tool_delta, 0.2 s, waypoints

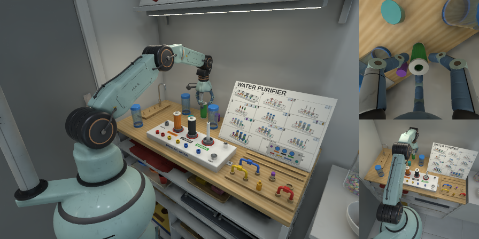R 118 499 1091, 0 100 1, 37 -1 93, 46, tips 0 -31 147, 26 15 147, -27 16 147. Base. Camera 591, -3 48 88, 100 5 0

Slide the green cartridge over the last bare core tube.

R500500500500500500490t500505500i495497500m505497500 B500500500
